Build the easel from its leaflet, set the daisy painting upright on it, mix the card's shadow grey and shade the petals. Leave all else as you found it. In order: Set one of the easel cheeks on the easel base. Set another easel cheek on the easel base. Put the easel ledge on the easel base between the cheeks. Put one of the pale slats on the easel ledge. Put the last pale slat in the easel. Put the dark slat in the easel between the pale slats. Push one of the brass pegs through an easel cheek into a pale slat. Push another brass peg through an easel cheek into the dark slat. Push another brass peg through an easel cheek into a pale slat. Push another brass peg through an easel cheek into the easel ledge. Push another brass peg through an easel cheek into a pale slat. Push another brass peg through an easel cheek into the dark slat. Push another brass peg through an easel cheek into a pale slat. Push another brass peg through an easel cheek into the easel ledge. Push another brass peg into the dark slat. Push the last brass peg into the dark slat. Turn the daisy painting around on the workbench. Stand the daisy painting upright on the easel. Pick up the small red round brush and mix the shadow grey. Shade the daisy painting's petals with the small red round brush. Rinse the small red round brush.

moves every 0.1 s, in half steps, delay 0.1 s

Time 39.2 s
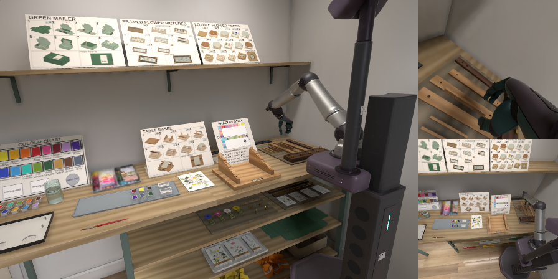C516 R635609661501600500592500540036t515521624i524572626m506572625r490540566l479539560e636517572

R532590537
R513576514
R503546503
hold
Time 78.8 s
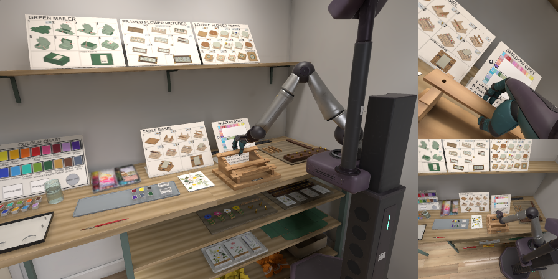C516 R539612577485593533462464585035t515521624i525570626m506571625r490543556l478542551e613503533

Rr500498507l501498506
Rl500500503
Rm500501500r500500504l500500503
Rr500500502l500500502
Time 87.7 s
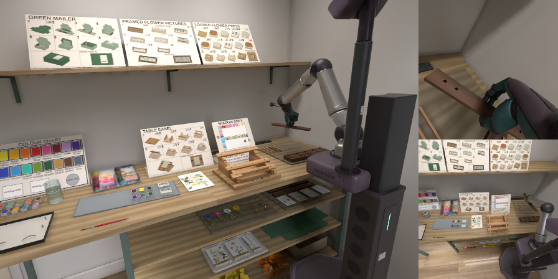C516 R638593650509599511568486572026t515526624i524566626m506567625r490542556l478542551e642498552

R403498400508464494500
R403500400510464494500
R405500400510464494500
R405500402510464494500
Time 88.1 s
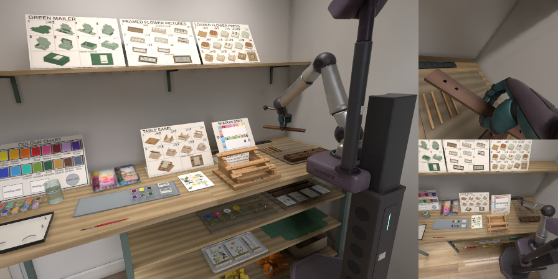C516 R621593634511598518550479584026t515526624i524566625m506567625r490542556l478542551e640493539

R405500402510464494500
R405500400509464496500
R405500400511464499500
R407500401511464499500
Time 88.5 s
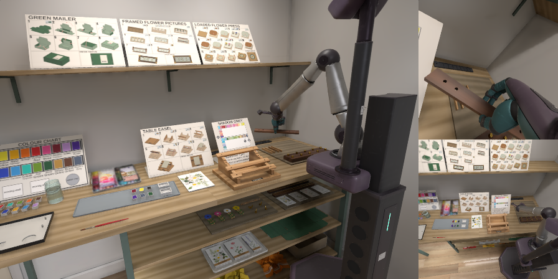C516 R604593617509596527530472591026t515526624i524566625m506567625r490542556l478542551e639490531

R407500403511466499500
R407500403511466499500
R405500402513464499500
R407504401513464499500
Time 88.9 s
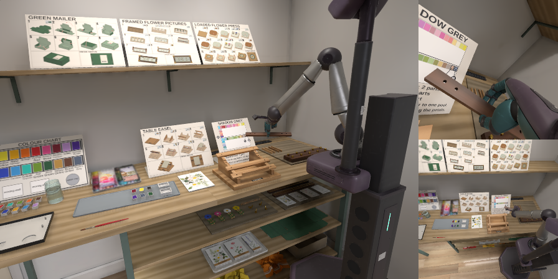C516 R589593602505594534513466593026t515526624i524566625m506567625r490542556l478542551e637489526

R407510401513464499500
R409516403510464500500
R410522405510464502500
R410530405510464502500
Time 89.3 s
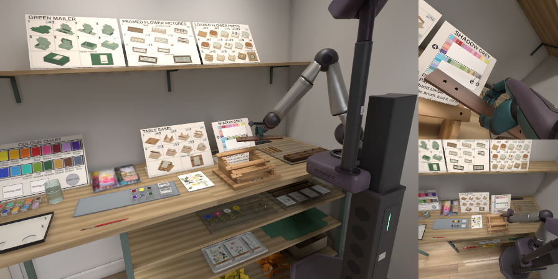C516 R570594584497591542490458590026t515526624i524566625m506567625r490542556l478542551e632491523

R412536406512466503500e435530504
R413542410512466503500e426536506
R418548422510468502500
R439560454507478504500
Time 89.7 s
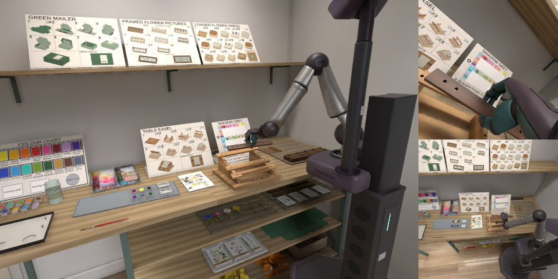C516 R554600568487588546472452583026t515526624i524566625m506567625r490542556l478542551e621495524

R462568486503488503500
R484554504
hold
hold
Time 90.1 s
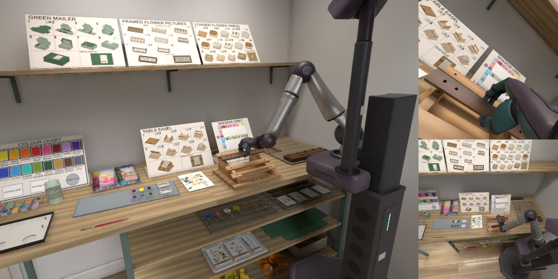C516 R545611563481586547465449579026t515526624i524566625m506567625r490542556l478542551e609503526

hold
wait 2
R504498501
hold
hold
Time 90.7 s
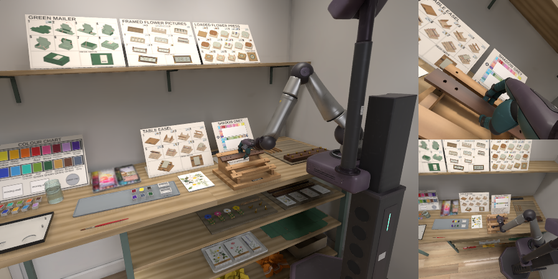C516 R545612563481586547465449579026t515526624i524566625m506567625r490542556l478542551e608504526

R503506505
R502514507499500498500t502512497i500494498r500501499
R502518509
R500518506
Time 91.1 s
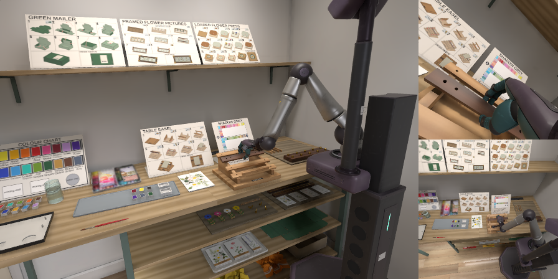C516 R545613564481587546464450579026t515526624i524566625m506567625r490543556l478542551e608504526

R502512500
R503508495
R503502497492500498500
R502502500483502494500
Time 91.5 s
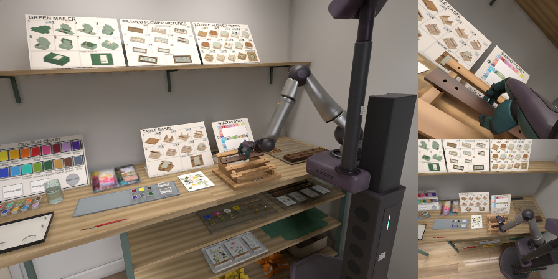C516 R545616564482587546464450579026t515526624i525566625m507567625r490543556l478542551e606506527

R500500506476502490500
R498502508474500487500
R499504506482500491500
hold
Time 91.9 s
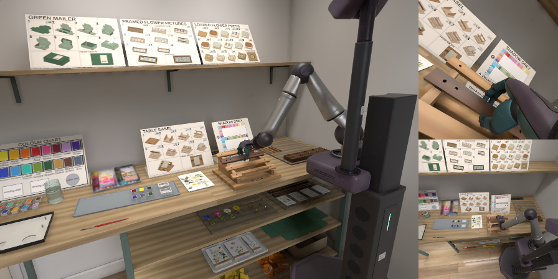C516 R545616565487593535462463585026t515526624i525566625m506566625r490543556l478542551e610503529

R501504502496500499500
R501504502
Ri499495500
hold
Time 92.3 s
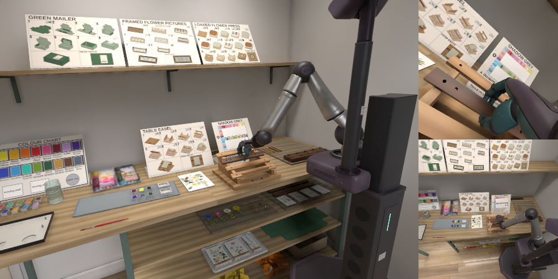C516 R545616565488594532462466586026t515525624i525566625m506566625r490543556l478542551e611503530

hold
R502496499
R505488497
R506480493
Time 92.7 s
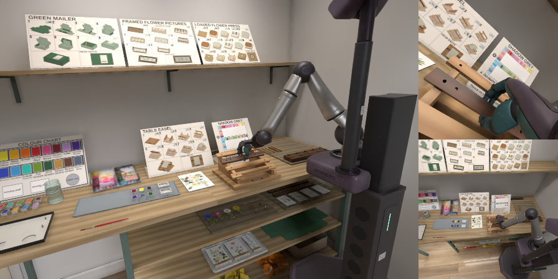C516 R545616565488594532462466586026t515525624i524566626m506567625r490543556l478542551e611502530

R506476493
R506480493
hold
hold
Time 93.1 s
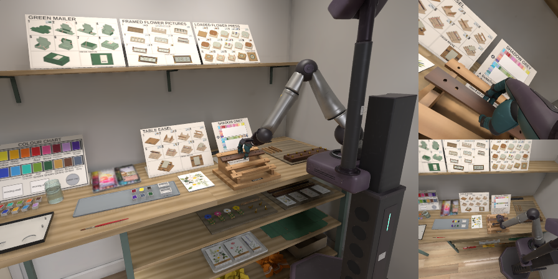C516 R545613564488594532462466586026t515526624i524567626m506567625r490543556l478542551e614500529

hold
R500502500508500502500
R498508500514500501500
R498514501514500501500
R498516501
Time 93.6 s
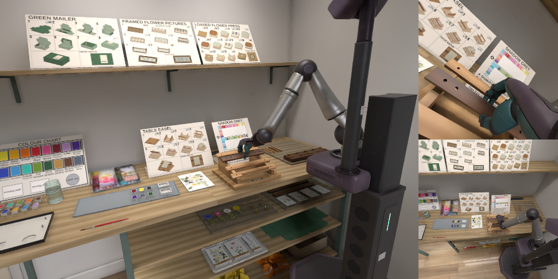C516 R545613564488593535462463585026t515526624i524567626m506567625r490543556l478542551e612501528

R502512500
R505508497500502500500
R505502497493500496500
R502502500484500492500
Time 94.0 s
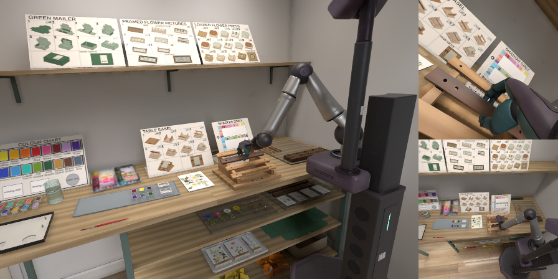C516 R545616564488591538462460583026t515526624i524567626m506567625r490543556l478542551e609504528

R499500506476500490500
R499500506474500489500
R499500504482500491500
hold
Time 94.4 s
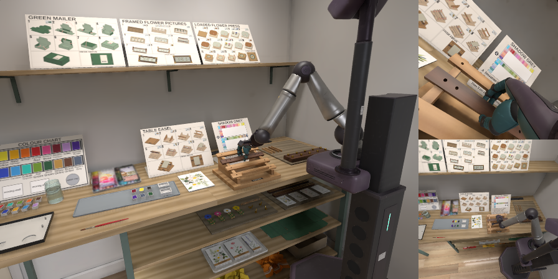C516 R545617564492595530461470587026t515526624i524567626m507567625r490543556l478542551e612502530

R501500502i499493498
hold
hold
Rt501506499i499497499m500498499
Rt500501500i500501500m500501500
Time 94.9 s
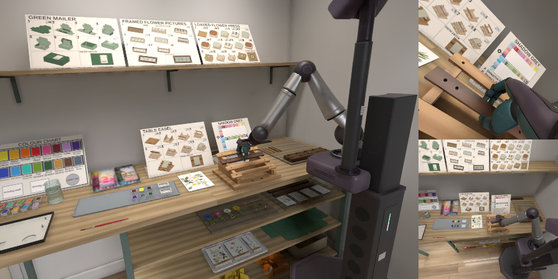C516 R544617565495597524460476588027t515525624i524567626m507567625r490543556l478542551e613502531

Rt500498500i500503500m500503500
Rt500496500i500504500m500505500
Ri500504500
R502498500
Rt500501500m500505501
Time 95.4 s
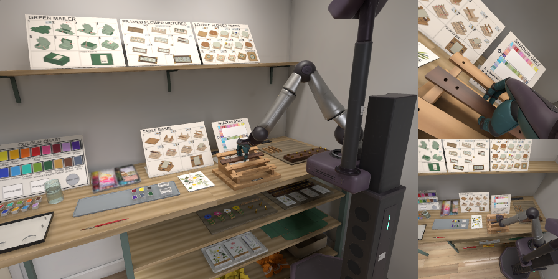C516 R544617565495597524460476588033t515521624i524571626m506568625r490543556l478542551e613502531

Rt500501500m500506501
hold
Rm500507501
Rm500507501
Rm500508501
hold
Rm500508502
R504478499t500502500i499497499m500502501r500497510l501497509
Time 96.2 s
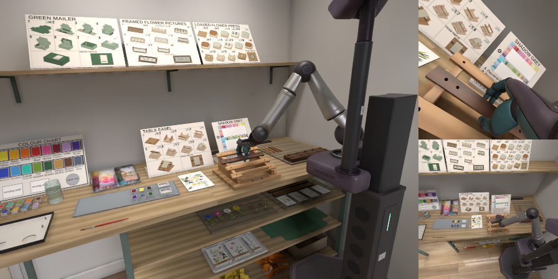C516 R544617564495597524460476588033t515522624i524572626m506569625r490543556l478542551e613502531

R513444491t500506499i499495499m500499500r500497509l501498508
R523410498t500510498i499493499m500496499r500499505l500499504
R539392516498500501500t500511498i499494499m500494498r500500497l500501498
R550388537496500501500i500495499r500500497
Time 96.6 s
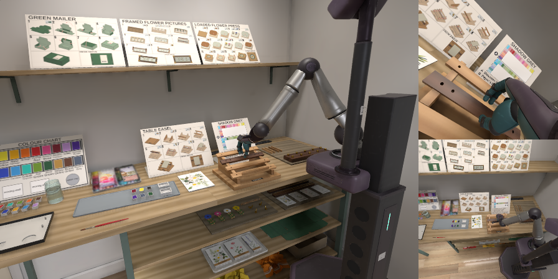C516 R546610564495597524460476589026t515527623i523567625m506569625r490540564l479539558e619498529

R556388555496500499500t500496501i500501500m500501500r500500504l501499503
R557390560496500499500t500498501i500500501m500500501r500500504l500499503
R556390564496500499500t499494502i500503501m500501502r500501504l500499504
R558394564496500499500m500500501r500500501
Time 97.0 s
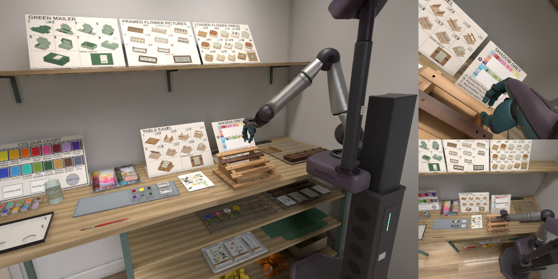C516 R554591572495597522460478589020t515530623i523565625m506566624r490540565l479539558e637489524

R564400567496500499500t500497501r500500501
R575414572
R586430577496500499500
R598452580496500499500
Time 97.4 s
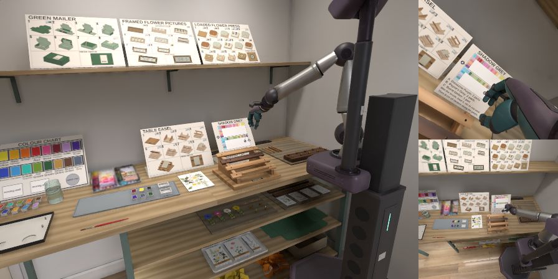C516 R565574583495598519460480590024t515527625i523566625m506566625r490540566l478539560e652486516

R603472581494500499500
R609488583
R611494583496498499500
R614498582496498499500
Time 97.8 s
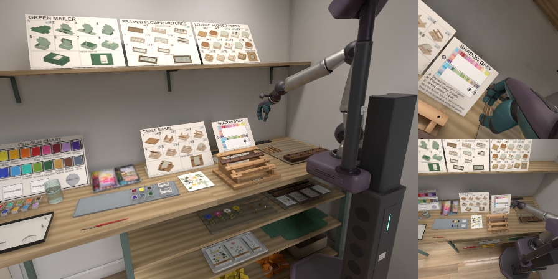C516 R582568597496599516460484590024t515527625i523566625m506566625r490540566l478539560e658485511

R614498580496500499500
R615498576496500499500
R618498571496500499500
R620498565496500499500
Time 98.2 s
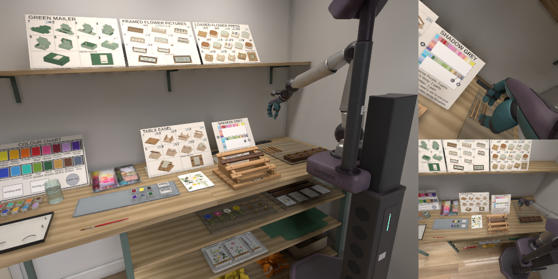C516 R601567611496599513460486590024t515527625i523566625m506566625r490540566l478539560e658485510

R623498562494500499500
R626498556
R628500550494498499500
R629500547
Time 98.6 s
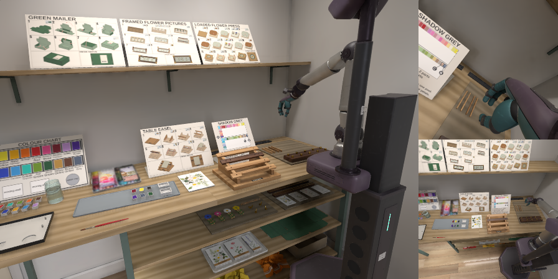C516 R622567622497599510460490591024t515527625i523566625m506566625r490540566l478539560e658485514

R630500543497498497500
R630502543497500497500
R630508541494500499500
R627524538494500499500
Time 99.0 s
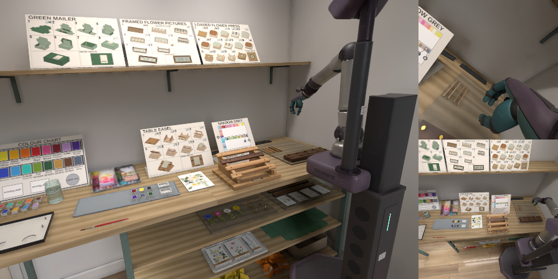C516 R644568630498600508459492591024t515527625i523566625m506566625r490540566l478539560e659486520

R620546532
R607572525496500499500
R593592517496500499500
R580606510
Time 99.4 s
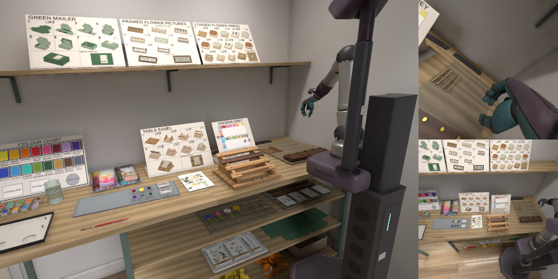C516 R665574636498600504459495591024t515527625i523566625m506566625r490540566l478539560e662488531

R572612508499500498500
R571616505499500498500
R571616505496500499500
R568616507
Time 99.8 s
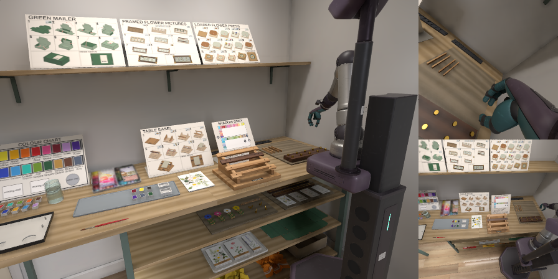C516 R678593638499600503459497591024t515527625i523566625m506566625r490540566l478539560e669493544

R568616507498502500500
R556614506499502498500
R541610502
R521588499
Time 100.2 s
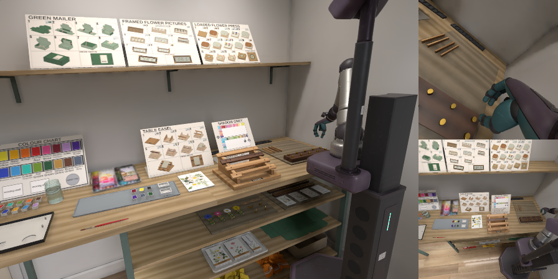C516 R690614640499600500459499591024t515527625i523566625m506566625r490540566l478539560e680502556

R509552498500500500500
hold
hold
hold
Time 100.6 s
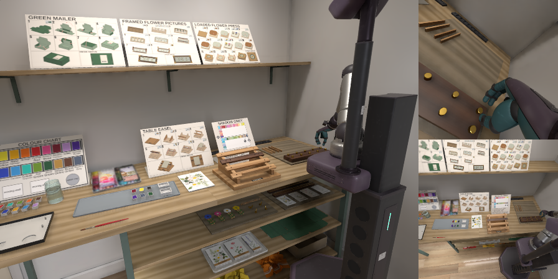C516 R692625640500600500459500591024t515527625i523566625m506566625r490540566l478539560e686508561

hold
hold
hold
R497498497
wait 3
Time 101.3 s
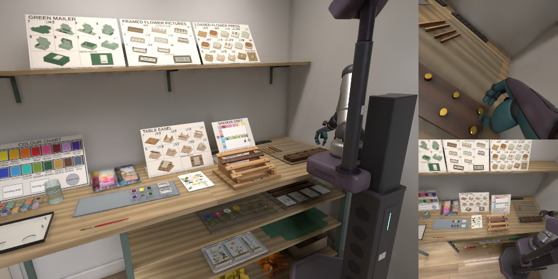C516 R692625640499600500459500591024t515527625i523566625m506566625r490540566l478539560e686508561

hold
R501510496
R501522496
R501532496
R501532496
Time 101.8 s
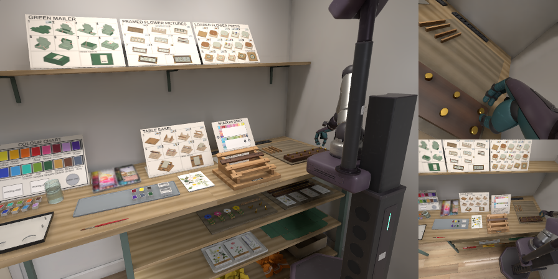C516 R692627640499600500459500591024t515527625i523566625m506566625r490540566l478539560e687509562

R501522496
hold
R500502498
Rt500506500i500495500m500495500
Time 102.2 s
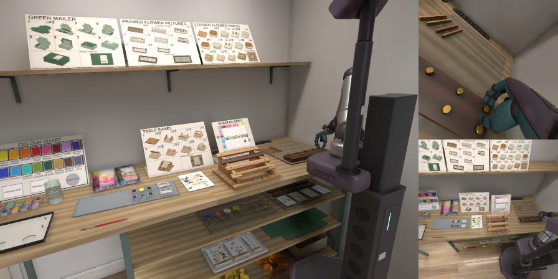C516 R692631639499600500459500591024t515527625i523566625m506566625r490540566l478539560e690511563

hold
Rm500495500
Rt500506500i500495500m500495500
Rt500506499i500495500m500495500
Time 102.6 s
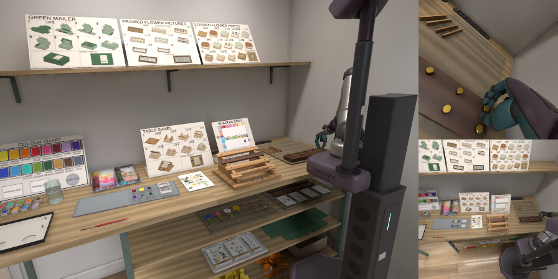C516 R692631639499600500459500591016t515531625i523562625m506562625r490540566l478539560e690511563

Rt500507499i500495500m500495500
Rt500507499i500495500m500495500
Rt500501500m500500499
Rt500506498i500498499m500498498l500501499
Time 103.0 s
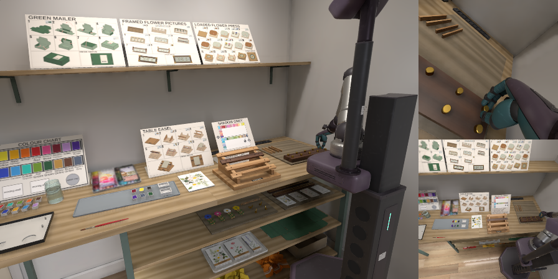C516 R692631639500600500459500591008t515534625i524557626m506557626r490540566l478539560e690511563

Rt500510496i499497498m500496497r500500497l501501498
R499498498t501514496i499496498m499494498l501500497
R499480498t501512496r500500497l501501497
R499458498i499495498r500500497
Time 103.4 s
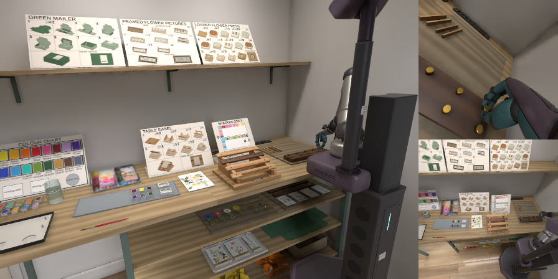C516 R692631639499600500459500591006t515535624i524556625m506557625r490540564l479539558e690511563

R500440498r500500497l501500498
R499438498r500500497l500500498
R500456498
Rr500501497l500500498
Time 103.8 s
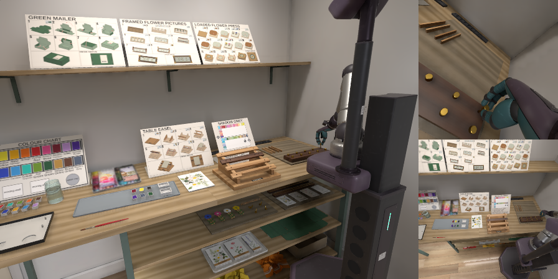C516 R692623639500600500459500591005t516536624i524556625m505557625r490540561l479540555e686507560

hold
Rr500501497l500501498
R499498498
R495492497
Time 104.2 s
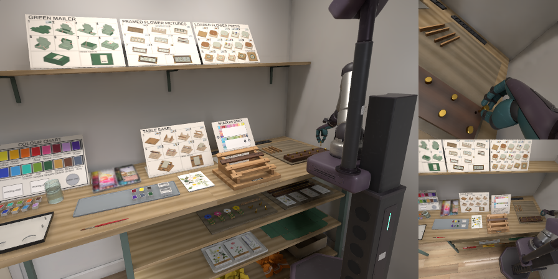C516 R692621640500600500459500591005t516536624i524556625m505557625r490541557l479540553e685505559

R478458497502504500500m500494497r499501499l500501499
R459418498503506503500
R445388499503510503500
R441378498503510505500
